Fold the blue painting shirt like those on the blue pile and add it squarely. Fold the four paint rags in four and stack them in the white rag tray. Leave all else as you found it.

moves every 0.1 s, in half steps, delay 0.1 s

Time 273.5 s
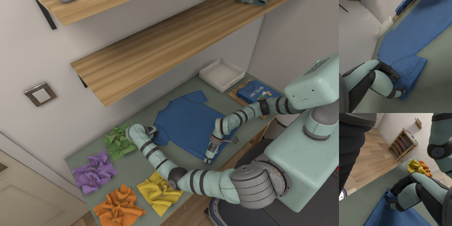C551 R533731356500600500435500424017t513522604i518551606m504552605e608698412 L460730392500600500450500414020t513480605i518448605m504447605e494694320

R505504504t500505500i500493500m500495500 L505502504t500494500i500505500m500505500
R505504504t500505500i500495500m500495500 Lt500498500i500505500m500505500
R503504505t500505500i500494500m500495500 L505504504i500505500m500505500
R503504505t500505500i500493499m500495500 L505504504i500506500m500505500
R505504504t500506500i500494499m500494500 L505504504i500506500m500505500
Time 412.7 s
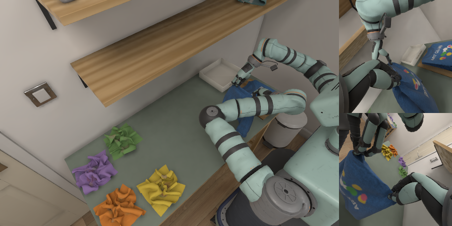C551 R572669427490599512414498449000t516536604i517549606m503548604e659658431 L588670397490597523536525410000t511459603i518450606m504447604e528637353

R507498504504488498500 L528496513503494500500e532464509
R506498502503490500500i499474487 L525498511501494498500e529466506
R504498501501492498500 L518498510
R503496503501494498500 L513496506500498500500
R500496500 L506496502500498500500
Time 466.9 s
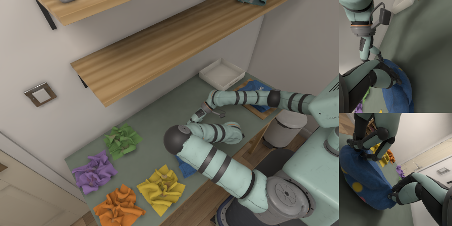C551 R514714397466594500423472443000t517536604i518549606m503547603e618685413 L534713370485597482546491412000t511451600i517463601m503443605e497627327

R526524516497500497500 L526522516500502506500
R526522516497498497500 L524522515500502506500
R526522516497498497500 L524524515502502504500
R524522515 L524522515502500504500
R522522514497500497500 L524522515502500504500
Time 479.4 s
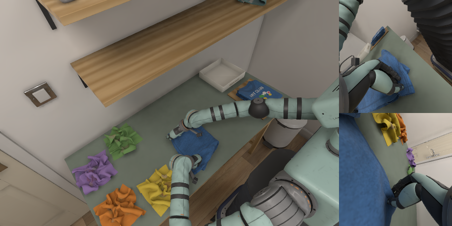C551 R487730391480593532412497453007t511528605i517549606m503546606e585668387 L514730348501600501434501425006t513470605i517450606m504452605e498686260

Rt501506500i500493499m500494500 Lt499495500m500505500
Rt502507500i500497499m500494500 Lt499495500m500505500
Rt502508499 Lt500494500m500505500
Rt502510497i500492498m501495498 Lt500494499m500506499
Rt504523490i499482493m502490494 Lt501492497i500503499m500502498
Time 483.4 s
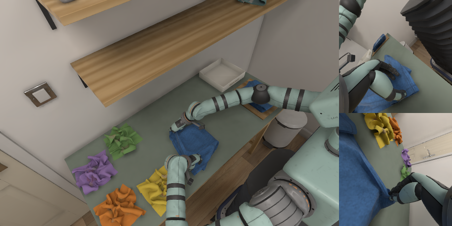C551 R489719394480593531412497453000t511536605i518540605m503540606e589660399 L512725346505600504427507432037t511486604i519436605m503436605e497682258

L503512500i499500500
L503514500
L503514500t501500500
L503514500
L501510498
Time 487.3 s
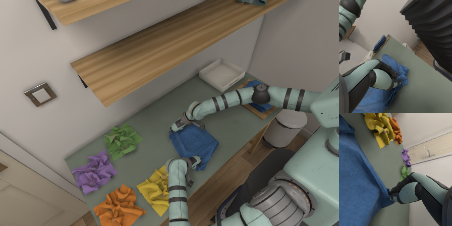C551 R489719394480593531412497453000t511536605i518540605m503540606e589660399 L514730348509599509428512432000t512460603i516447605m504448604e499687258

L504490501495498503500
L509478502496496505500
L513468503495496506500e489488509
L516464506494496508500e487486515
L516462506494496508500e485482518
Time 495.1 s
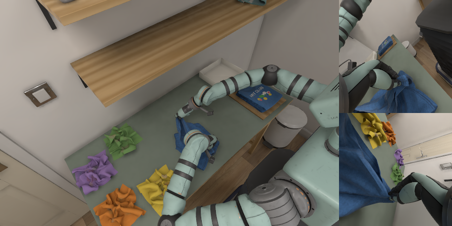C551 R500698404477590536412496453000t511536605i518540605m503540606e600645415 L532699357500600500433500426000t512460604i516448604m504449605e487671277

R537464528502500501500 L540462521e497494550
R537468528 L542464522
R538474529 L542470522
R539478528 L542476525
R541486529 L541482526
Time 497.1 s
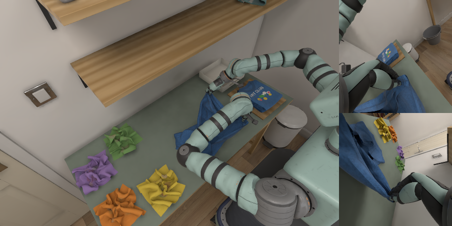C551 R542695438479593530412496452000t511536605i518540605m503540606e642642433 L576694390493599492434490426000t512460604i516448604m504449605e506667334

R535530524497502497500 L536530522495500506500
R533530523 L533530523495500506500
R530530520497500497500 L532532521492500506500
R529530519497500497500 L530532520492500506500
R527532518497500497500 L530532520494500508500
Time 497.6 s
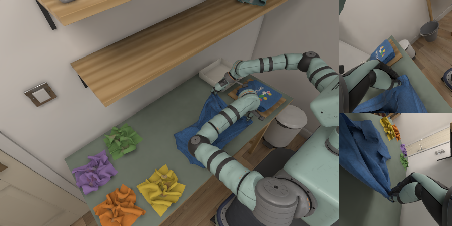C551 R551704445481594528412496453000t511536605i518540605m503540606e649648433 L584704397487598485435480427000t512460604i516448604m504449605e517668343

R524532518497500497500 L529532519494500508500e544514522
R524534518497500497500 L527534518494500508500
R526538516 L526538516494500508500
R524538515498500499500 L526540516494500508500
R522540514496500499500 L524540515494500508500
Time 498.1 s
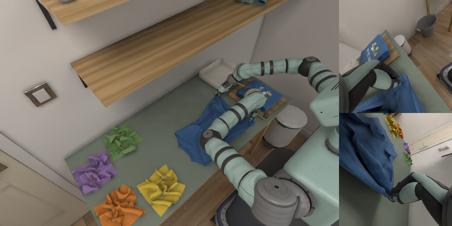C551 R558715451483595525412497453000t511536605i518540605m503540606e652655432 L592715403480595477436469429000t512460603i516448605m504449605e530671349

R519538511 L520538514495500506500
R515534510498500499500e495520496 L517536511495500506500
R512526507 L513528506496500505500
R507516504498500499500 L509518502497500503500e520498507
R504508498 L504508501e509494505
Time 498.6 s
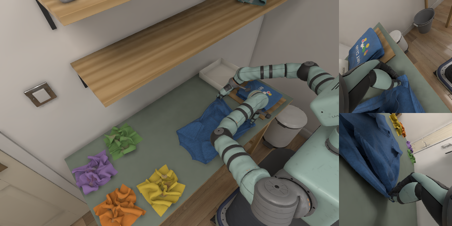C551 R562724454484596522412496453000t511536605i518540605m503540606e653660431 L596724406475593472438462431000t512460603i516448605m504449605e539672351

hold
R500496497
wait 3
R497496497
R495496496 L498496496
hold
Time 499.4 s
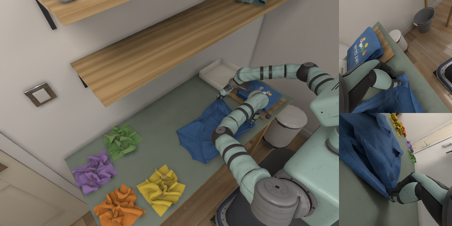C551 R561725454484596522412496453000t511536605i518540605m503540606e652661431 L596725406475593472438462431000t512460603i516448605m504449605e540672352

R498496496
hold
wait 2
R501498498 L503498497
R504498501 L507500498e506492505
R507500501 L513502497e510486506
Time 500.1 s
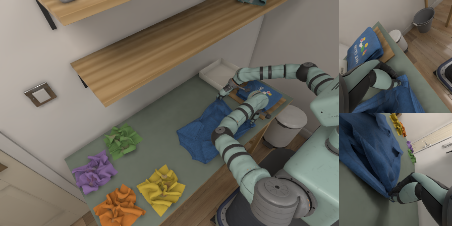C551 R561725454484596522412496453000t511536605i518540605m503540606e652661431 L596725406475593472438462431000t512460603i516448605m504449605e540671352

R509504502 L517504499e515488507
R509504505 L520506498e518490507
R510506506 L520508498e519494508
R510504503 L518504500e519492505
R509504502 L518504500e519492505
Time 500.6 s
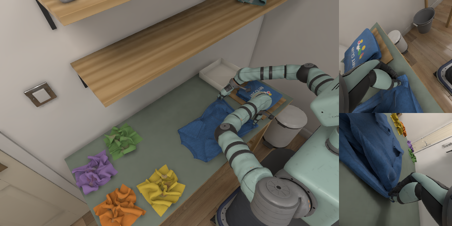C551 R564727456484596522412496453000t511536605i518540605m503540606e653662431 L601727407475593472438462431000t512460603i516448605m504449605e544668354

R506500502 L514502499e515492504
R504500501 L508502496e509492505
L505498497
hold
hold
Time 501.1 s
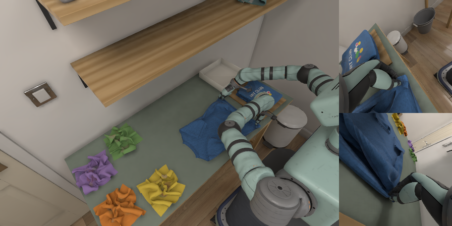C551 R565728457484596522412496453000t511536605i518540605m503540606e654663430 L604728407475593472438462431000t512460603i516448605m504449605e546666355

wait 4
Rt506531482i497481489m501488492 Lt505474484i501518492m500509496
R501496498t503512493i499497497m500502497 L501496498t502493494i501507497m500501498e503490503
R501494498t502489500i500515501m500518501 L501494498t500516500i501494500m500492500e503484505
Rt502479501i500520501m500518500 L501492498t500524501i500489501m500489501e503484505
R503494497t502477501i499521500m501515499 L501494498t500526501i500488501m499489501e505486504
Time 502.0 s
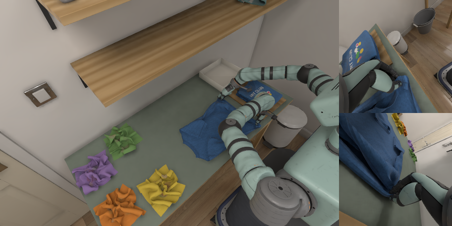C551 R565728457484596522412496453011t512529604i518551605m503554606e654663430 L604728407475593472438462431015t513471603i517444605m504443605e547663356

Rt501486500i499513500m500510499 L500494500t500515501i500493501m500494501e505488504
R501494498t500495500i500505500m500505500 L501494498t500505500i500498500m500498500e505488504
R501494498m500502500 Le505488504
R501492498t500501500i500499500 L500494497
L501492498
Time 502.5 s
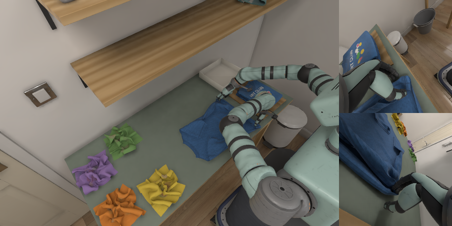C551 R566727457484596522412496453035t513515605i518563606m504562605e654662431 L605727407475593472438462431035t513485604i517437605m504437605e547660357

R501494498 L501492498
L501494498
hold
L500496497
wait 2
R501490498 L500490497501498498500
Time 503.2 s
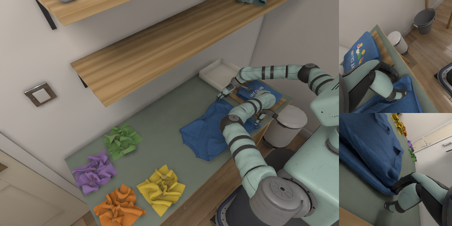C551 R566727458484596522412496453034t513516605i518563606m504562605e655662431 L605726408475593472438462431035t513485604i517437605m504437605e547659357

R501482498500502500500 L501482498504498495500e493484502
R504474498498504499500 L501476498507496495500e489470504
R506468500498506499500 L501470498508494494500e485472503
R504464501498506499500 L503466500509494492500
R504462501498506499500 L503462500509494492500
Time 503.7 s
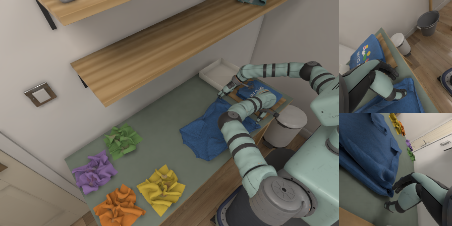C551 R567722458485596522410496456034t513516605i518563606m504562605e656658431 L606721408480595476439469427035t513485604i517437605m504437605e543653358

R503464500498506499500 L503464500509494492500
R503468500498504499500 L503466500508494494500
R503472500498504499500 L501472498507496495500
R503480500 L501480498504498495500
R501488498
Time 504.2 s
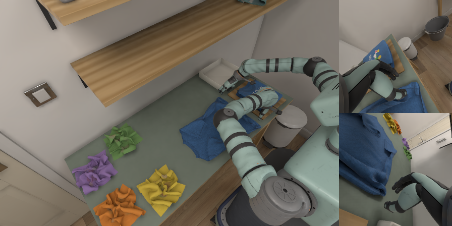C551 R568714459487597521408497460034t513516605i518563606m504562605e658653432 L607713409487598483441478422035t513485604i517437605m504437605e539649357

hold
hold
hold
R498498496497506500500t500503500i500498500m500499500 L498498496503494500500
R495500496497514500500t501514497i500491498m500496499 L498500496504488498500t500491499i500506499m500503499
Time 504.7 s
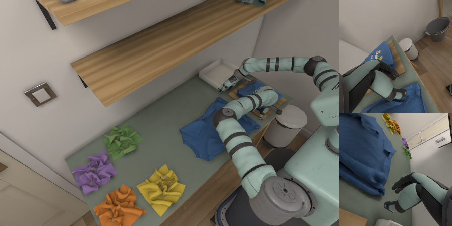C551 R568713459488597520408496462033t513516605i518562606m504562605e658653432 L607713409488598483443479421035t513485604i517437605m504437605e539649357

R494500498496520499500t500504500i500497500m500499500 L497502497504484498500t500498500i500502500m500502500
R493500496494524500500t501513497i500491498m500495499 L495504496506480500500t500493500i500504500m500502500
R493502496493530499500t499495501i500503501m500500501 L494506495506476500500t501482495i500511497m500507498
R491502498493532499500e486480504 L495506496507472498500t500498500i500502500m500501500
R490504497493534499500i500505501 L495506496508472499500t500506501i500497501
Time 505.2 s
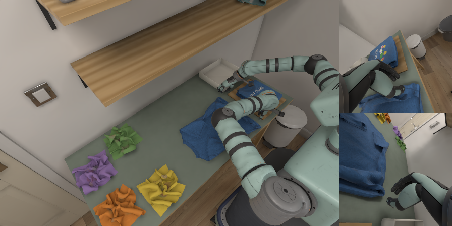C551 R566715459493598517401495486023t513523604i518558605m504559605e657649432 L606715409493599486460484410013t513470602i517447603m504443604e538648357

R490504497493534499500 L494506495507472501500
R490502497493532499500 L494506495507472498500m500499501
R490502497491534498500 L495508496507472498500
R490502497491534498500 L495508496507472498500
R491504495493534499500 L495506496508472499500
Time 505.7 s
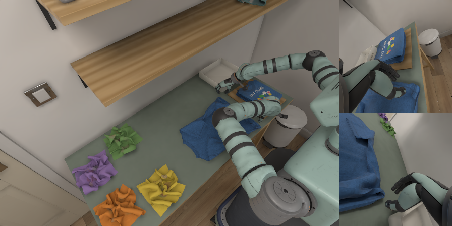C551 R564717459499599510402497519028t512519604i518560605m504560606e652645433 L605718409497600491486491401028t513481604i517441605m504440605e539648357

R491504495493534499500 L494506495507472501500
R491504498491534498500 L494506495506472500500
R491504498492534501500 L495508496507472498500
R491504495493534499500 L495508496508472499500e513518500
R493502496493532499500 L495506496507474501500e508528496
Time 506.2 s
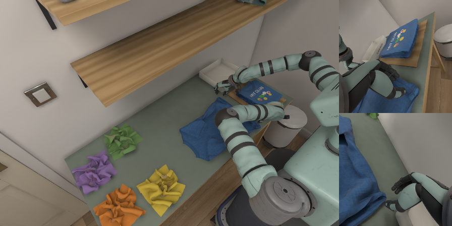C551 R561719459502600502413501549028t512519604i518560605m504560606e648646433 L603721409499600498513498401028t513481604i517441605m504440605e542651358

R493502496493528499500 L497504495506476500500
R493502496496522499500 L498502496504482498500
R497500497498516499500 L497502497503488500500
L498500496503494500500
R498496496 L500498497
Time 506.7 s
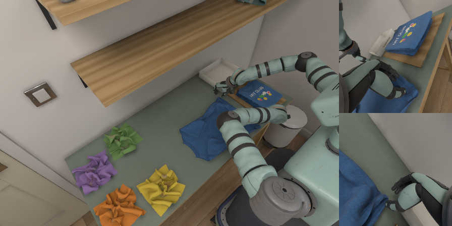C551 R560720458503600498423504564028t512519604i518560605m504560606e645647433 L603722408500600501528501404028t513481604i517441605m504440605e544654358

R500496497500500500500 L500496497500500500500
R500496497
L500498497
R497498495500506500500 L500502497e498514499
R492500494500514500500 L500508497e498526496
R491506492500520500500 L500516497e500532494
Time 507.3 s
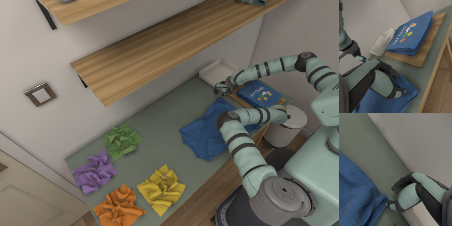C551 R559720458503600497426504567028t512519604i518560605m504560606e643647433 L603723408500600501528501404028t513481604i517441605m504440605e544656357

R491514492500526500500 L500520497e501532493
R494524492500528500500 L500522497e501534493
R495530493500526500500 L500522497e502532491
R497536495500516500500 L500518497e502530491
R498534496 L500512497e501526493
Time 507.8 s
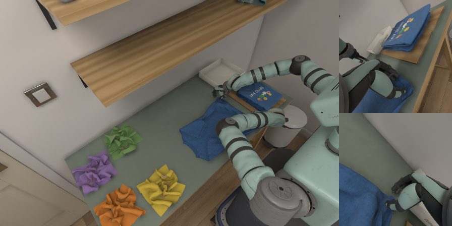C551 R557727457502600496443504582028t512519604i518560605m504560606e638652431 L603729408500600501528501404028t513481604i517441605m504441605e544665355

R500520497
hold
Lt499500500
hold
Rt501499501 Lm500499500
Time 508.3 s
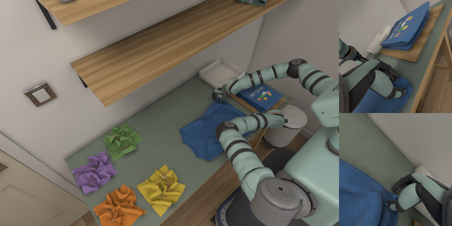C551 R557731457502600496443504582027t512520604i518560605m504560606e637654431 L603730408500600501528501404028t513481604i517441605m504441605e544666355

Rt501502501i500497500m500497500 Lt500498501i500503500m500503500
R503502497t501504501i500495500m500494500 Lt500496500i500505500m500505500
R504502495t501505500i500495500 L500502497i500505500
R504504495t501506500i500495500m500494500 Lt500495500i500506500m500505500
R504504495t501506500i500495500m500494500 L500502497t500495500i500506500m500505500
R504504495t501506500i500495500m500494500 L500502497t500495500i500506500m500505500
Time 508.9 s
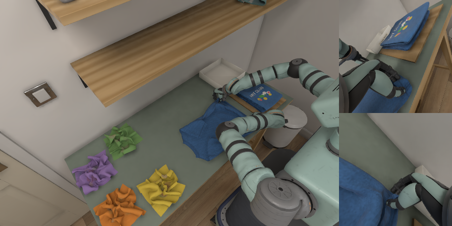C551 R558730456502600496444504582016t512524605i518553606m504552606e638654431 L603730408500600501528501404019t513479605i517448606m504446605e544666355

Rt501506500i500494500m500494500 Lt500494500i500506500m500505500
R501504496t500507500i500494500m500494500 L500502497t500493500i500506500m500506500
R502504494t500502499i500494499m500494499 Lt500498500i500507500m500506500
R504504495i500493499m500494499 L498504496t500499499i500507499m500506499
Ri500494499m500494499 Li500507498m500506499
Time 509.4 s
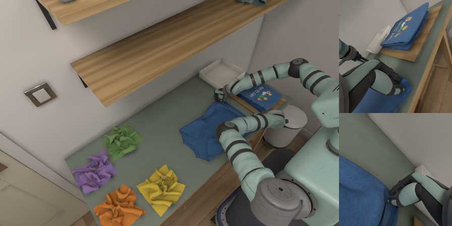C551 R558730455502600496443504582004t512528605i518545605m504544606e638654431 L603730408500600501528501404010t513477605i518456606m503452606e544666355

R503504497m500494500 Lm500506499
Ri500495499 Lm500505500
Lm500505500
R503502497t500502500i500499500m500497498 L500500497t500498500m500502500
R501496498t502515496i499492497m501492496 L503496497t501485496i499506497m500504497
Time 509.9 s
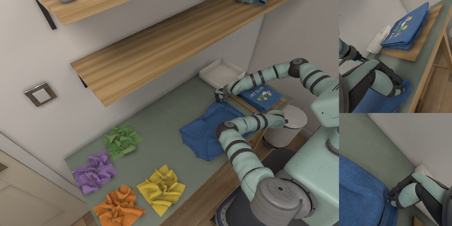C551 R558730455502600496444504582001t512527604i518541605m503541607e639654431 L603730408500600501528501404005t513477605i518461604m503457606e544666355

R503488500t503528488i498484492m501488493 L505488497t503472490i498514493m501508495
R505476504t505535481i497478487m501486491e502482501 L507474498t504465482i497520488m501511493
R505466507t505535481 L510466498t504467483
R502468504 L508470496i497521487m500510494
R502476501i497477486 L507478495t504467483m501511495
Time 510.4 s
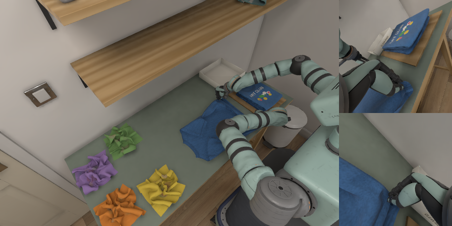C551 R559725457502600496443504582000t513530604i518541605m504539606e640649432 L605725408500600501528501404000t513471604i518462604m504460604e544664355

Lt505467482
R500494500 L501494498i496522486m501512494
Lt505466482
hold
Lm502512493
Lt506466481
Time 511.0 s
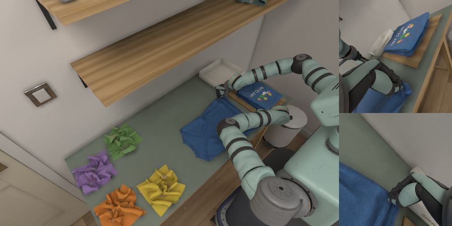C551 R559724457502600496443504582000t513530604i518540605m504539606e640649432 L605723408500600501528501404000t512470604i518463604m503461605e545663356

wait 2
R503498500 L501498498
R506498502 L506498500500502500500
R509498505 L510498501502504501500
R512498507 L512498502503506500500
R515498510 L514498502503508500500
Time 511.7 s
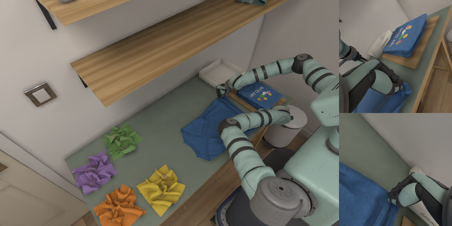C551 R561724459502600496443504582000t513530604i518540605m504539606e642649432 L607723409499600502525502403000t512470604i518463604m503461605e546663356

R515498513 L516498503503508500500
R515498513501502498500 L516498503503508500500
R515498513 L516498503503508500500
R514498512 L514498502503508500500
R514498509 L514498502503506500500
